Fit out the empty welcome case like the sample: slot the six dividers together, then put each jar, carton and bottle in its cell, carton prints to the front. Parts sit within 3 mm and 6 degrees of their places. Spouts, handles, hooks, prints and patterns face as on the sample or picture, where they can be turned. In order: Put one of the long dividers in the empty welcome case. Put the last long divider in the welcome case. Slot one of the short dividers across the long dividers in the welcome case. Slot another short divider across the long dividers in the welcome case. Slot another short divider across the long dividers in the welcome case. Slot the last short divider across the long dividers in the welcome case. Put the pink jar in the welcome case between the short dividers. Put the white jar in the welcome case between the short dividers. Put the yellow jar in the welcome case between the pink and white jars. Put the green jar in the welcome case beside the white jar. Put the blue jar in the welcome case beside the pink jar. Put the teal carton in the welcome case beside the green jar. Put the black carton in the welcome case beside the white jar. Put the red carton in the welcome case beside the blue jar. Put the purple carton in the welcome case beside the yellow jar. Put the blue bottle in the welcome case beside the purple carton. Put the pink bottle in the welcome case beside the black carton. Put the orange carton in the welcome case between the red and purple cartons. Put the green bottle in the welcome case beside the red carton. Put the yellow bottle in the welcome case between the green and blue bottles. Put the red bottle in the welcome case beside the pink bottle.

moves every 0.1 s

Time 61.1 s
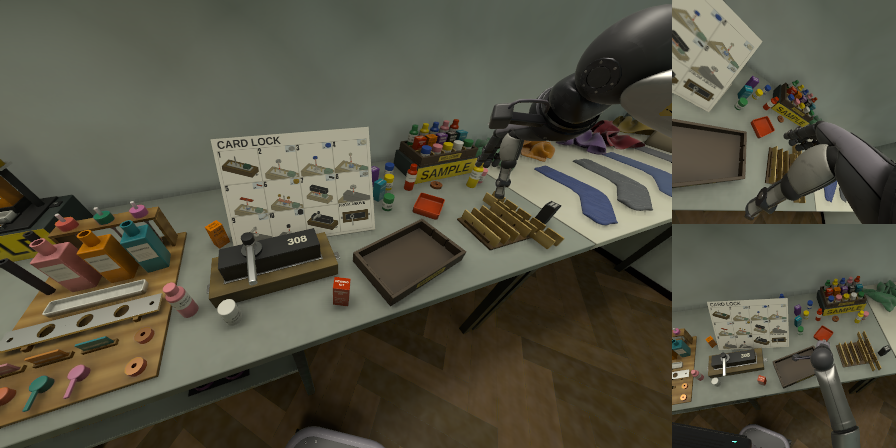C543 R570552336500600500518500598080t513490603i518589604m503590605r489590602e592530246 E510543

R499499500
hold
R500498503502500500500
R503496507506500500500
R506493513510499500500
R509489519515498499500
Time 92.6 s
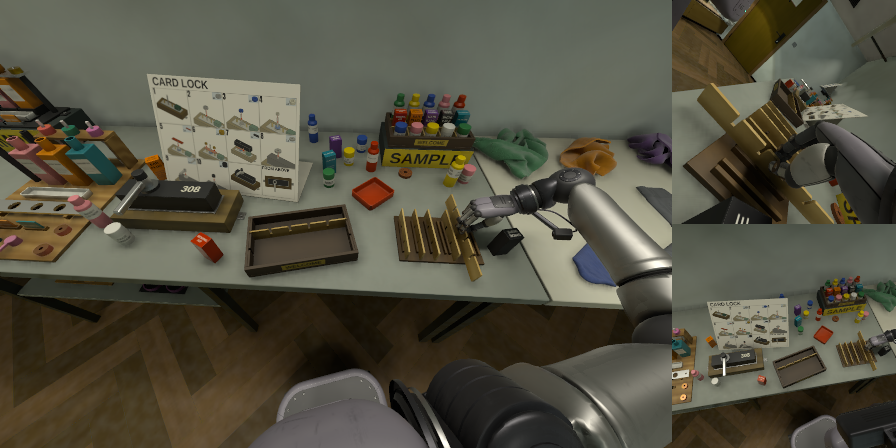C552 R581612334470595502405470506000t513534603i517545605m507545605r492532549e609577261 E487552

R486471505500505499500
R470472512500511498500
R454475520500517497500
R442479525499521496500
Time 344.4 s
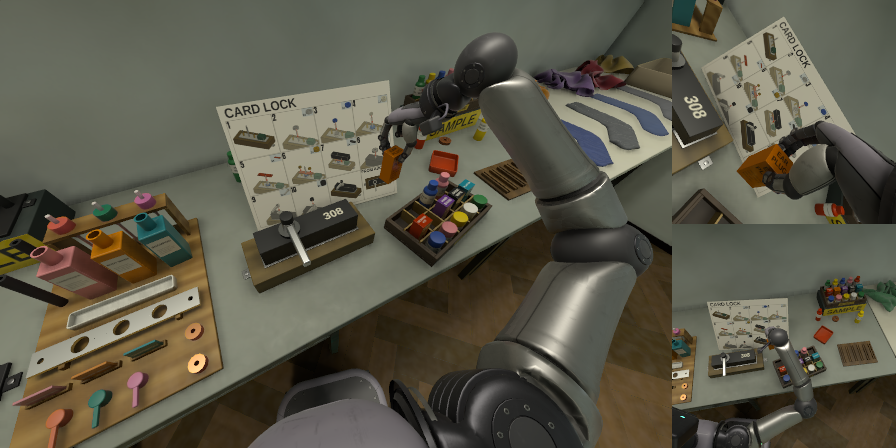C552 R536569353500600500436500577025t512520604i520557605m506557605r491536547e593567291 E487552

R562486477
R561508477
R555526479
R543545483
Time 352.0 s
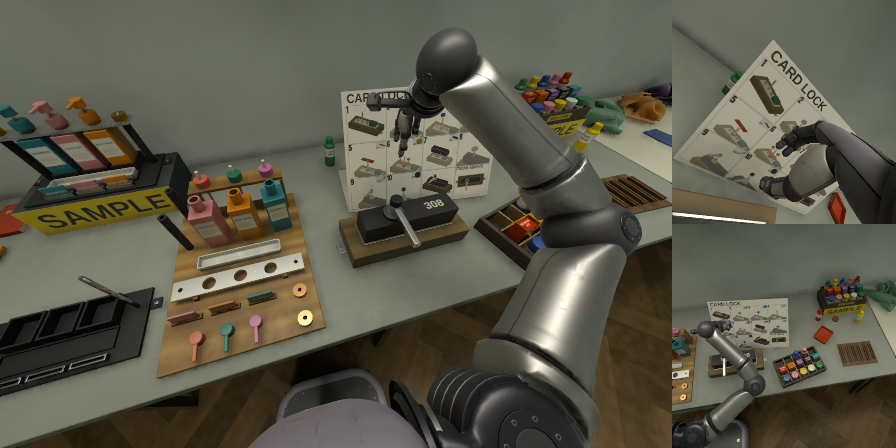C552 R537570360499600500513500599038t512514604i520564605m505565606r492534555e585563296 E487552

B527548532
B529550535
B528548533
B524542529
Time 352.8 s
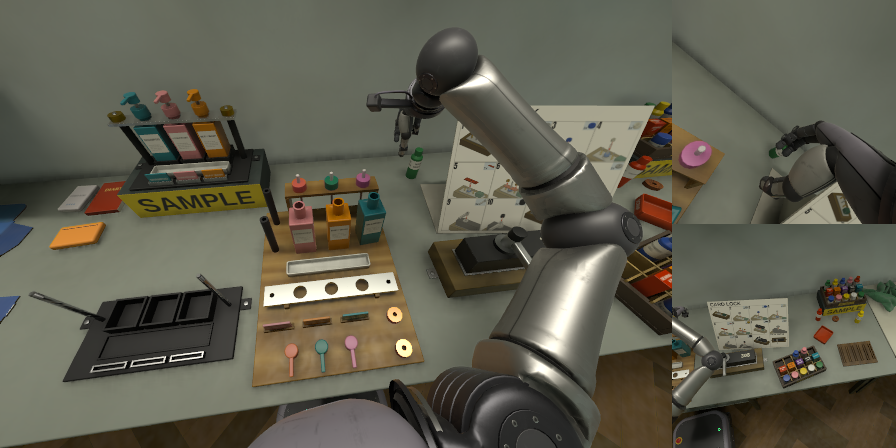C552 R538569359501600500513500599038t512514604i520564605m505565606r492534555e589562295 E487552

hold
hold
hold
hold
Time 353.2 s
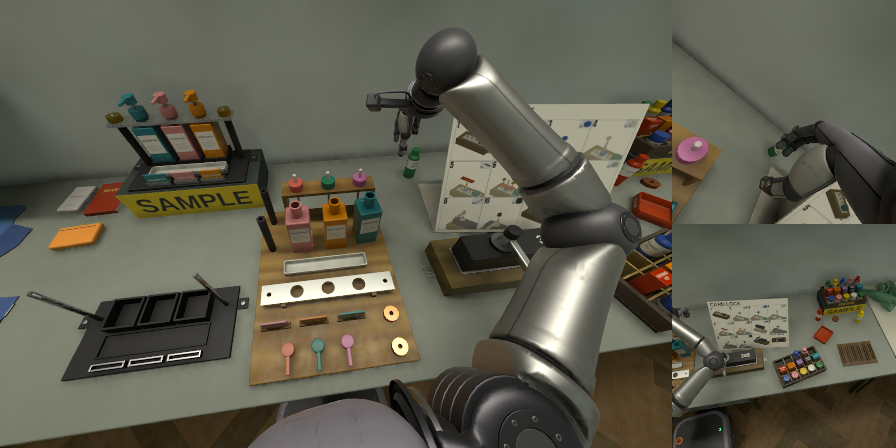C552 R538570360500600500513500599038t512514604i520564605m505565606r492534555e588562296 E487552

hold
R502501506500504500500
R504502514500509500500
R507504524500515500500
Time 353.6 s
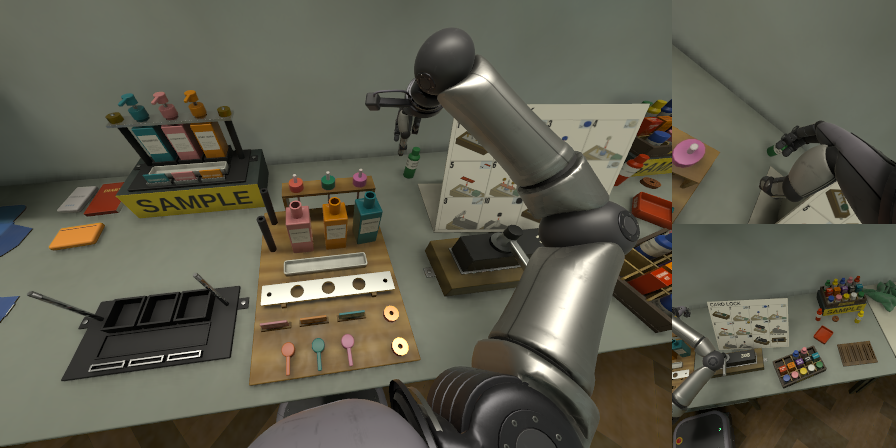C552 R538570361500600500516500599038t512514604i520564605m505565606r492534555e587562297 E487552

R510505532500520500500
R512507538500523500500
R513508541501525500500
R514508542501525500500
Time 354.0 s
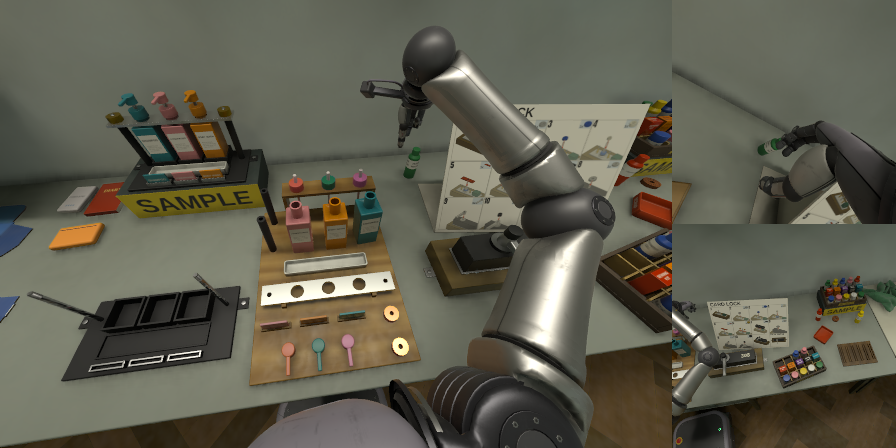C552 R542572372500600499538501593038t512514604i520564605m505565606r492534555e581561301 E487552

R515508542501526499500e468498518
R518509542501526499500e464498520
R521513543501526499500
R529518543501524500500
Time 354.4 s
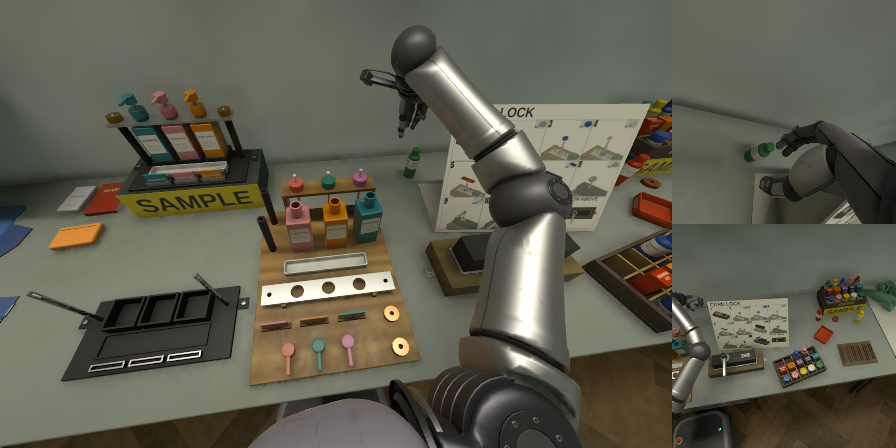C552 R548575386500600500562500578038t512514604i520564605m505565606r492534555e570560307 E487552

R536524541501522500500
R540530532501516500500
R537533522
R527529511
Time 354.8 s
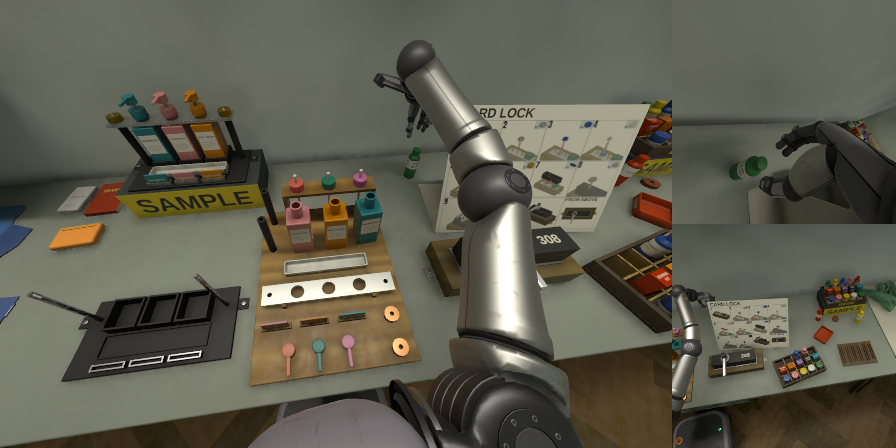C552 R559584397500600500576500565038t512514604i520564605m505565606r492534555e561561311 E487552

R515523505
R506513501
hold
hold
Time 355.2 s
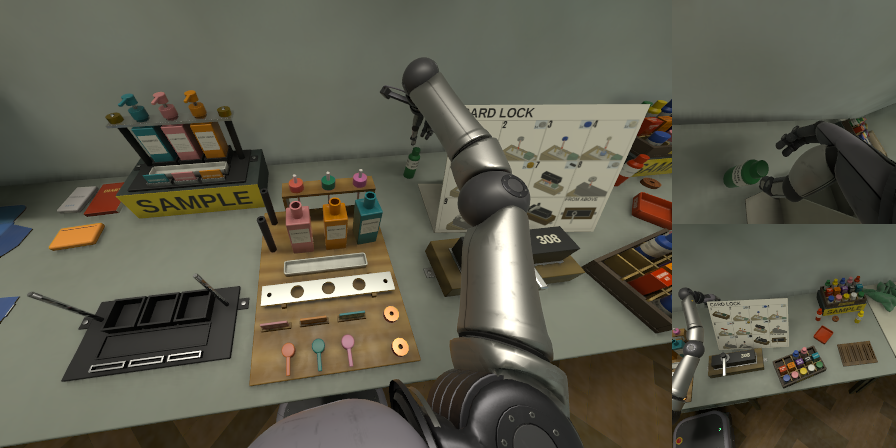C552 R563590399500600500577500564038t512514604i520564605m505565606r492534555e562563311 E487552

hold
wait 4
R500498498
hold
hold
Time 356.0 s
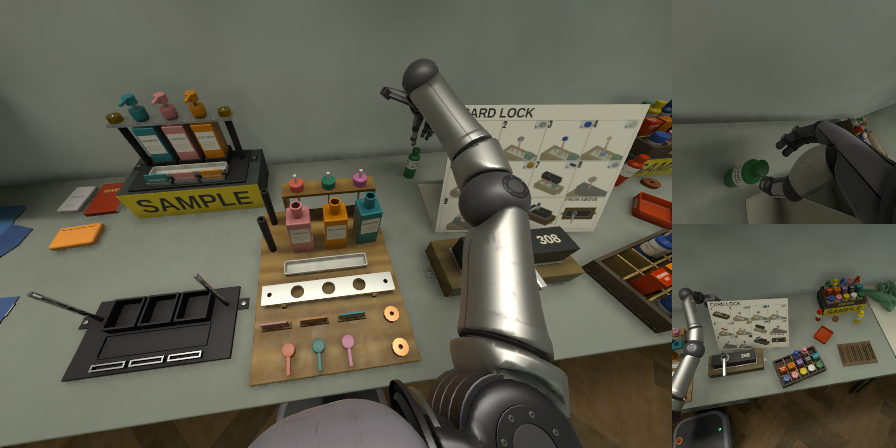C552 R563590398500600500577500564038t512514604i520564605m505565606r492534555e563563311 E487552

hold
R500507498t501501500m500499499
R501515498t501505500i499498500m500497499
R501521498t500502500i500498500m500498500e507514500
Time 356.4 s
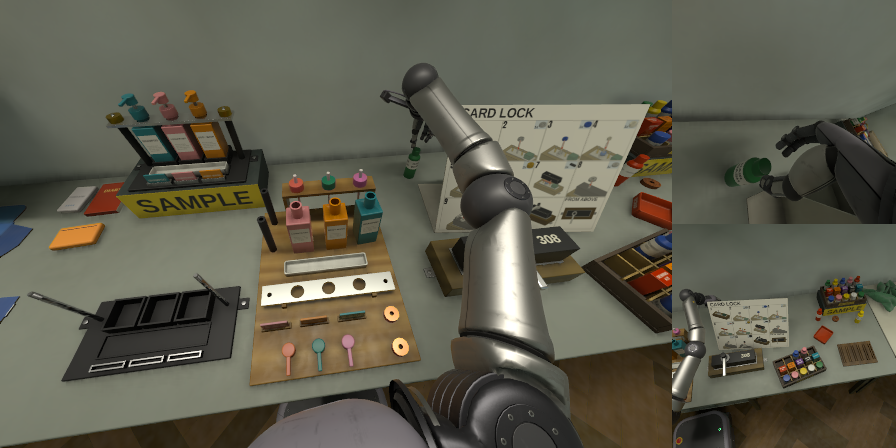C552 R563592398500600500577500564036t513515604i520564605m505564605r492534555e564564310 E487552

R501522498t500504500i500498500m500498500
R499519499t500499500
R499514499t500499500
R499509499
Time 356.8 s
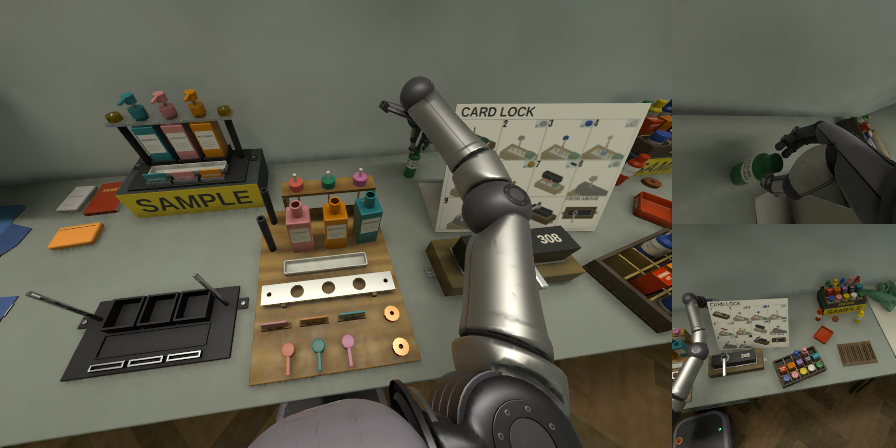C552 R563598398500600500577500564033t513516604i520562605m505562605r492534555e566567310 E487552

hold
hold
hold
hold
Rt500504500i500496500m500496500
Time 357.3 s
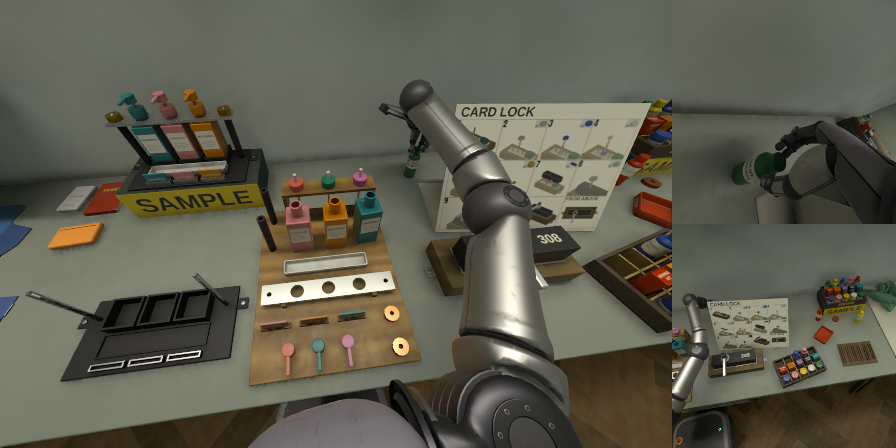C552 R563599398500600500577500564033t513516604i520562605m505562605r492534555e566568310 E487552

Rt500505500
Rt500505500i500496500m500496500
Rt500504500i500496500m500496500
Rt500504500i500496500m500496500
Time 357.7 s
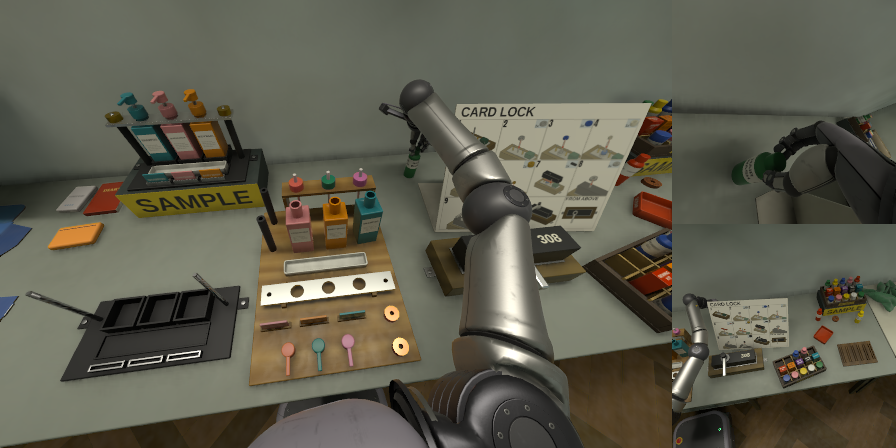C552 R563599398500600500577500564022t513522605i520557605m505557605r492534555e566568310 E487552

Rt500504500i500496500m500496500
Rt500504500i500496500m500496500
Rt500499500i499500500m500496500
Rt500501500i500499500m501500500
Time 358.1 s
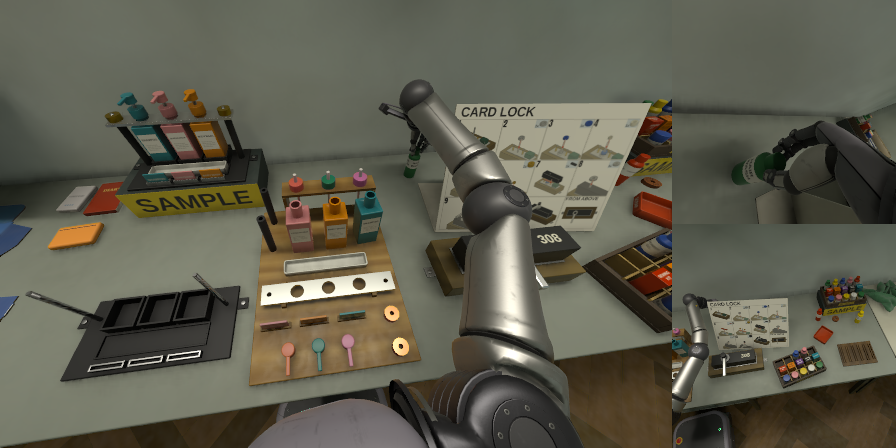C552 R563599398500600500577500564019t513522605i520555605m505553605r492534555e566568310 E487552

Rt501509498i499496499m500498499
Rt501516495i499493498m500495497r500500497
Rt501514496i499494498m500495498
R499497499t501514496i499493498m500494498
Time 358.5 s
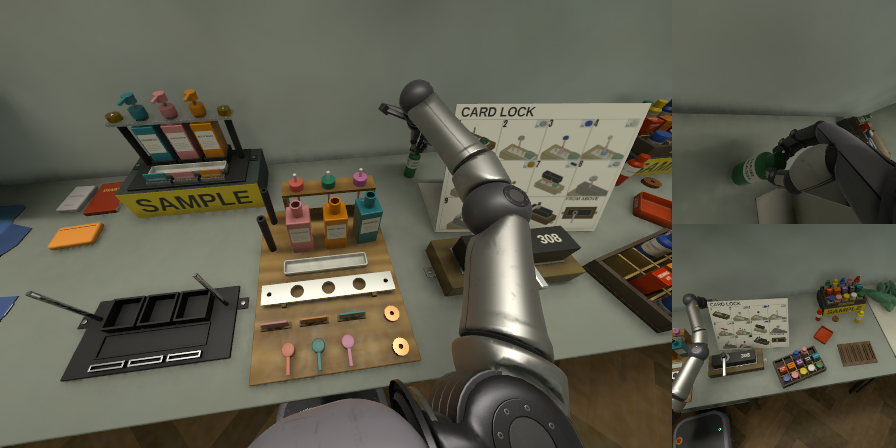C552 R563599398500600500577500564016t513525604i520554605m505553605r492534553e566568310 E487552

R499489499r500500498
R497479497499500499500r500500498
R486466492499497499500r500500498
R474457485500493500500
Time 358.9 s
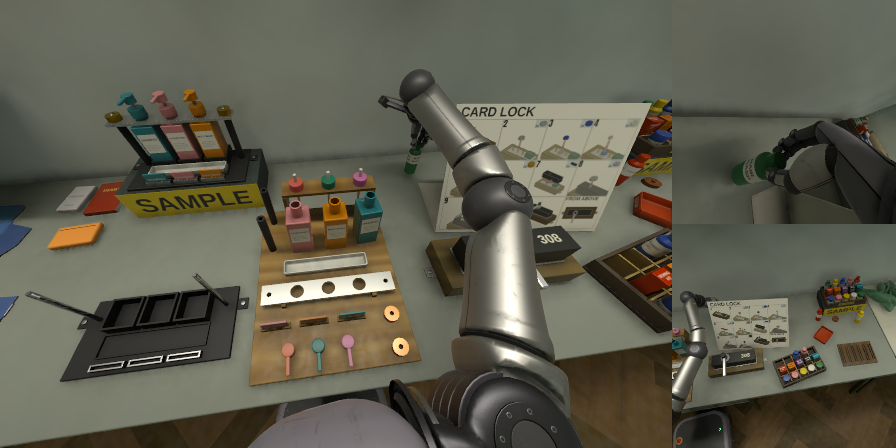C552 R562595397500600500576500564016t513525604i520554605m505553605r492534551e565566310 E487552

R463454474500488500500t502515495i499491497m500493497r500500498e512487494
R459455464500483500500t502517494m499492496
R464458455500479500500t502519494i498490497m499491496r500501498
R472461449500476500500
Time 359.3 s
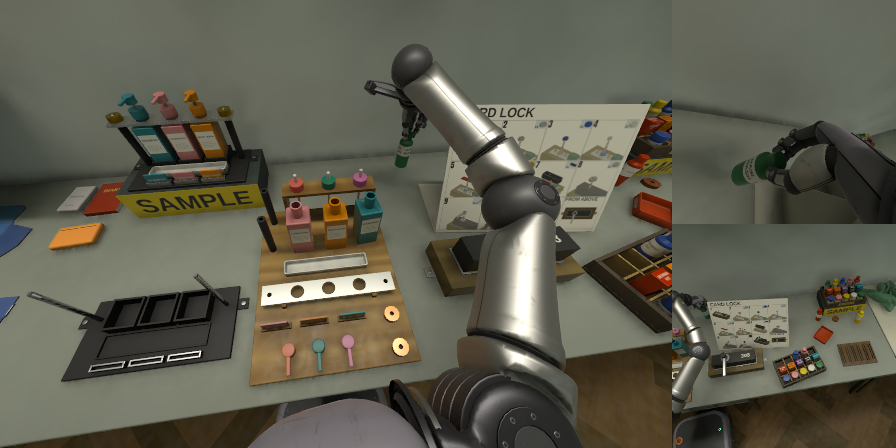C552 R551581389500600500565500576015t513526604i520554605m505553605r492534549e570562307 E487552

R482466445500474500500i498490497
R490470444499474500500r500501499e539501475
R496473444499473500500
R498475444499473500500
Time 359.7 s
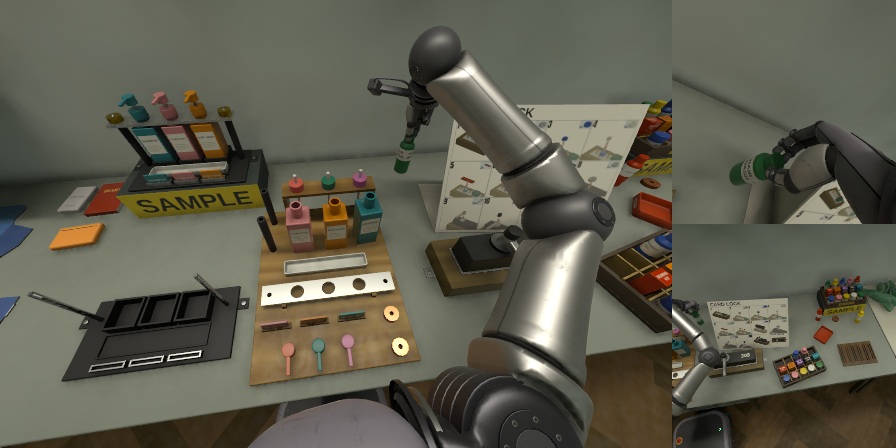C552 R546571370500600500539500592014t513526604i520554605m504553605r492535547e582562300 E487552

R500475444499473500500
R500476444500473500500
R501476445500473500500
R501476445500473500500
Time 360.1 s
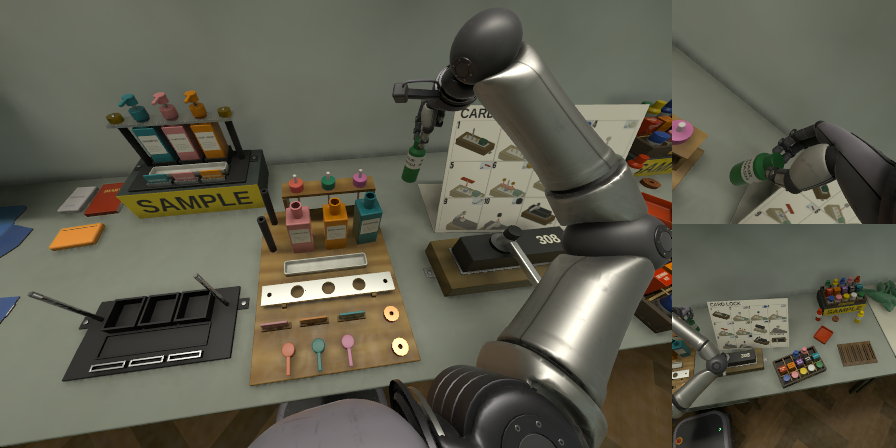C552 R547564353500600501511499599014t513526604i520554605m504553605r492536547e592562291 E487552

R501476445499473500500
R501476445499473500500
R500476445499473500500
R500476446499473500500
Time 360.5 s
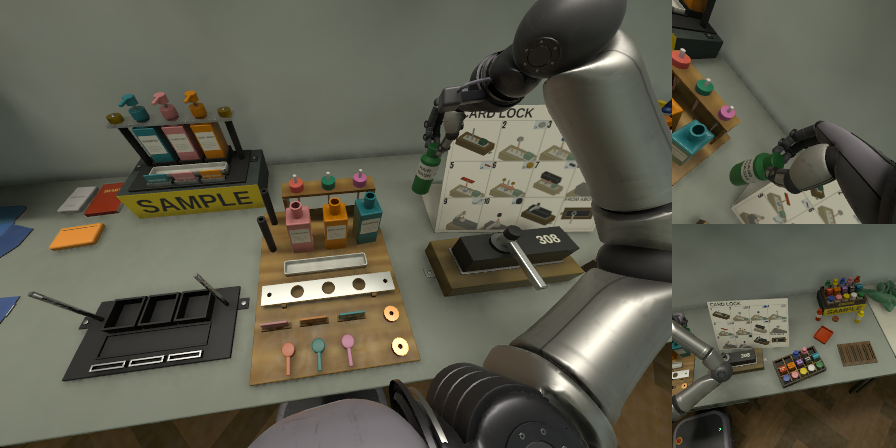C552 R547557339500600500486500599014t513526604i520554605m504553605r492536547e598561283 E487552

R500477449499474500500
R500479454499477500500
R500484465499482500500
R500489476500488500500
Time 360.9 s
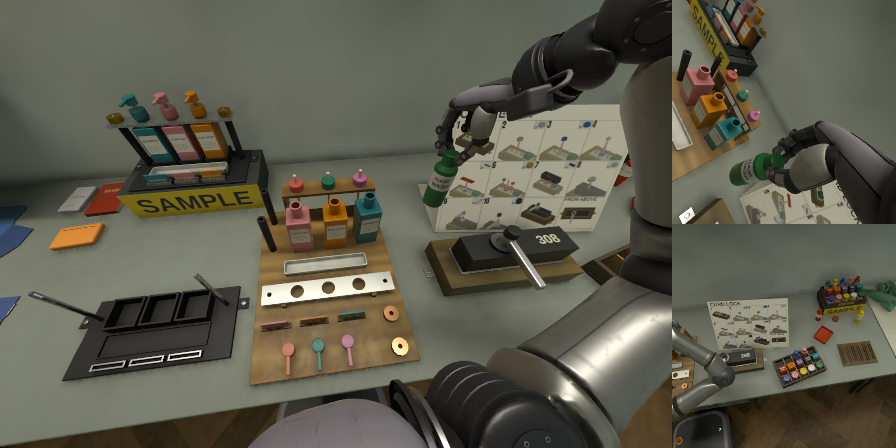C552 R547550323501600500459500591014t513526604i520554605m504553605r492536547e601561278 E487552

R499493486500493500500
hold
R499498497
hold
hold
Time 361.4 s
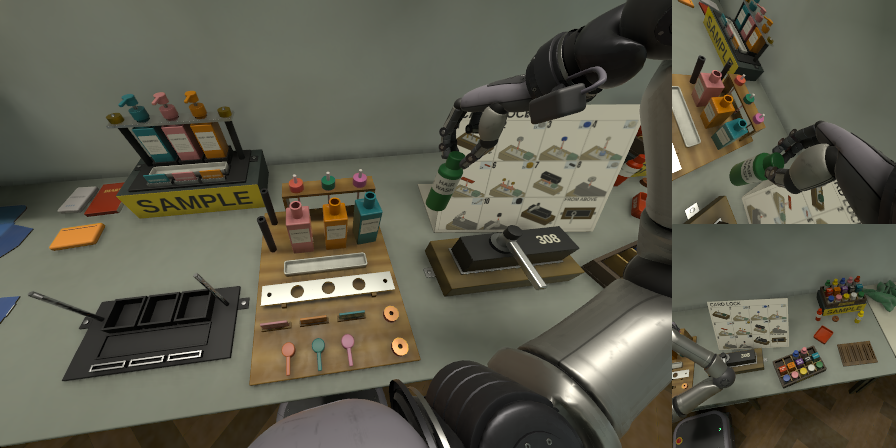C552 R547549321500600500455500590014t513526604i520554605m504553605r492536547e602561277 E487552

hold
hold
R499500501
hold
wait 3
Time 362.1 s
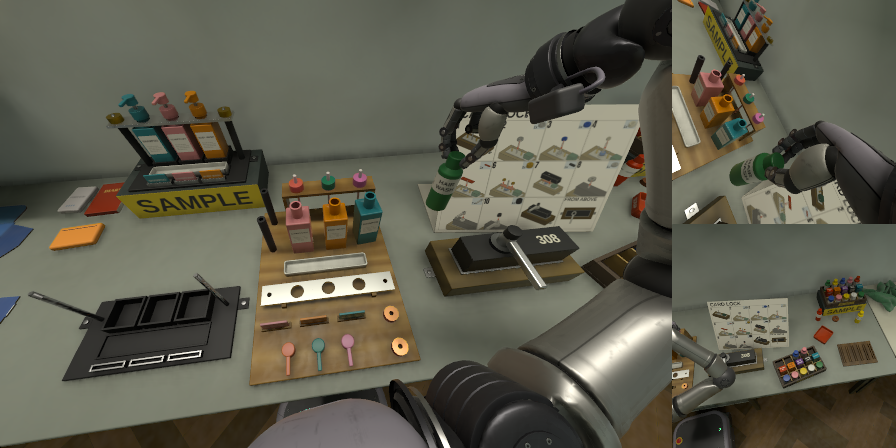C552 R547550321500600500456500590014t513526604i520554605m504553605r492536547e602561277 E487552

B498498500
B491491501
B482482502
R502499497 B473473503
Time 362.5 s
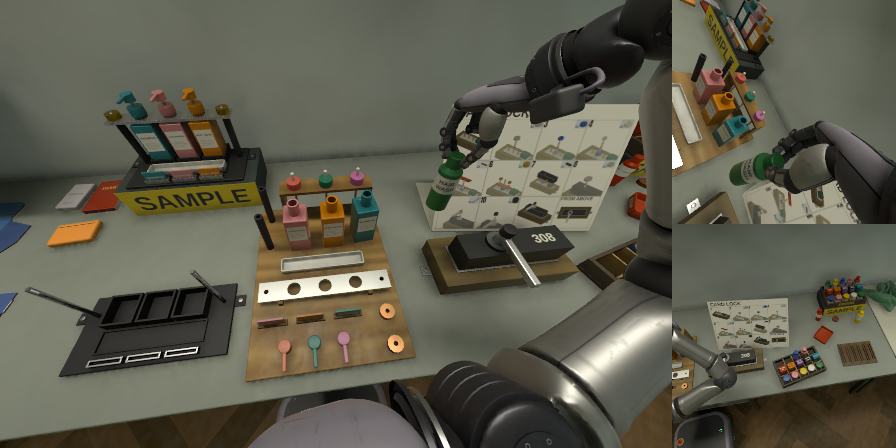C552 R548550321501600500456501590014t513526604i520554605m504553605r492536547e605561275 E487552

Rt501517493i498489496r500501500 B465465504
B459459504
B456456505
B455455505
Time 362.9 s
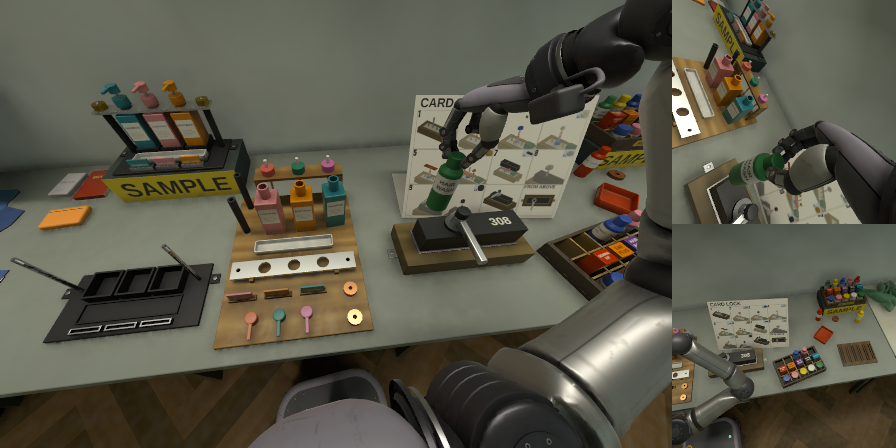C552 R548550321500600500456500590014t513526604i520553605m504553605r492536547e602561276 E487552

B456456505
B459459504
B464464504
B471470503
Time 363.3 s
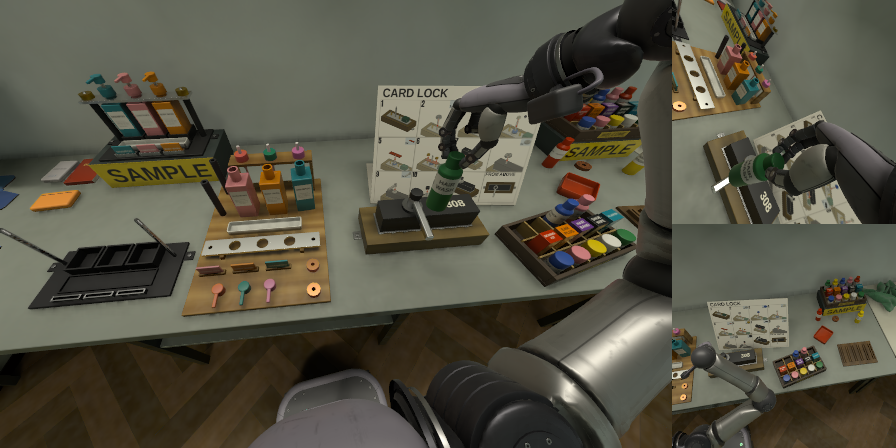C552 R547550321500600500456500590014t512526604i520553605m504553605r492536547e601561277 E487552

B479479502
B488488501
B496495501
B499494501
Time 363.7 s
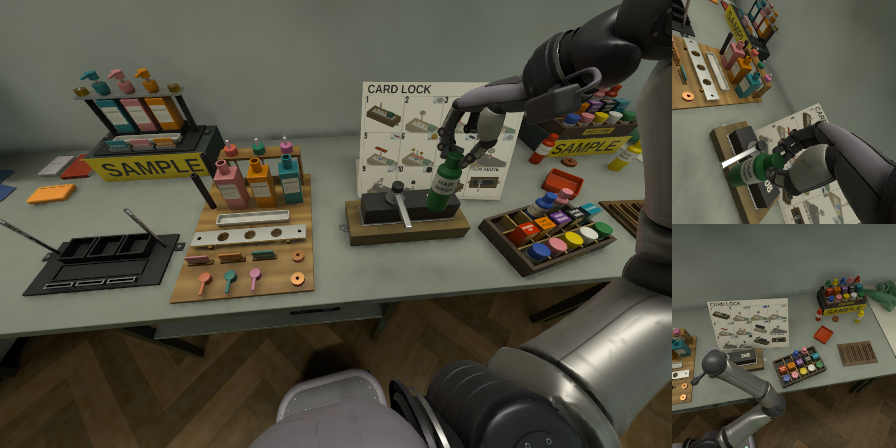C552 R547550321500600500456500590014t512526604i520553605m504553605r492536547e601561278 E487552

B497488502
B494479502
B492471503
B490464504
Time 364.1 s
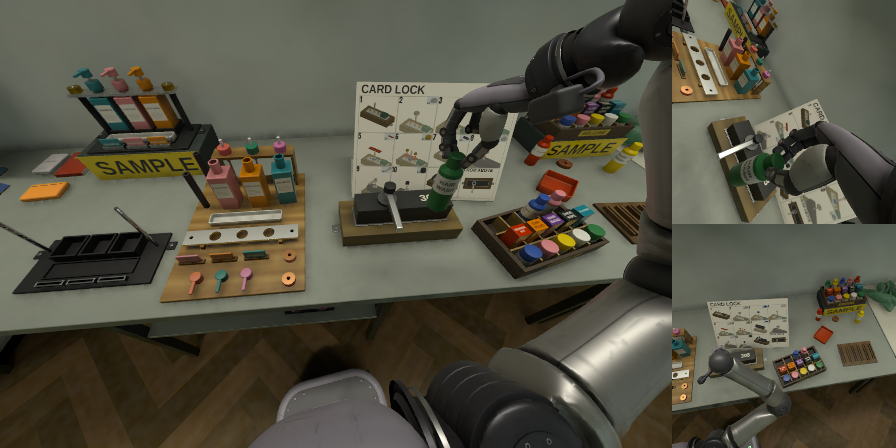C552 R548550321501600500456500590014t512526604i520553605m504553605r492536547e602561277 E487552

B488458505
B486453505
B485448505
B484443506
